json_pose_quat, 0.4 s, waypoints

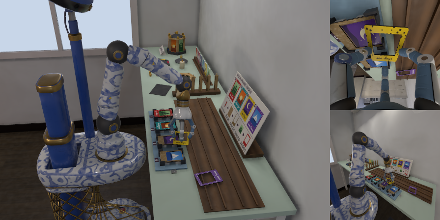R 405 -33 70, -6 -31 -95, 77 -62 15, 61, tips 0 -41 147, 34 24 146, -28 16 144. Base. Camera 206 -1128 895, 9 85 -52, 99 -11 0
{"arm": {"position": [0.405, -0.033, 0.070], "rotation": [0.130, 0.894, 0.417, -0.096], "gripper": 0.061, "thumb": [0.000, -0.041, 0.147], "index": [0.034, 0.024, 0.146], "middle": [-0.028, 0.016, 0.144]}, "base": [0.000, 0.000, 0.000]}

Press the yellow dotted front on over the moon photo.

{"arm": {"position": [0.360, -0.013, 0.070], "rotation": [0.083, 0.985, 0.054, -0.141], "gripper": 0.046, "thumb": [0.000, -0.035, 0.146], "index": [0.027, 0.016, 0.145], "middle": [-0.027, 0.016, 0.144]}}
